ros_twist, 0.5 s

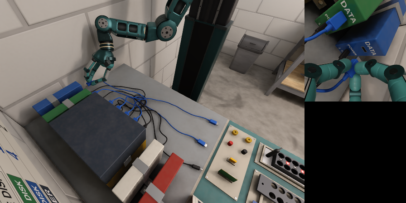R 504 -268 100, 74 -16 -65, 19 -88 43, 10, tips 0 -15 152, 7 4 148, -15 9 152. Base. Camera 740 236 542, -53 -36 -77, -59 81 3

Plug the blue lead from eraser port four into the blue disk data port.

twist: {linear: {x: 0.033, y: 0.002, z: -0.002}, angular: {x: 0.00, y: -0.04, z: 0.03}}
gripper: {position: 0.000}
thumb: {thumb_x: 0.000, thumb_y: 0.000, thumb_z: 0.000}
index: {index_x: 0.000, index_y: 0.000, index_z: 0.000}
middle: {middle_x: 0.000, middle_y: 0.000, middle_z: 0.000}
cmd_vel: {linear: {x: 0.000, y: 0.000}, angular: {z: 0.000}}
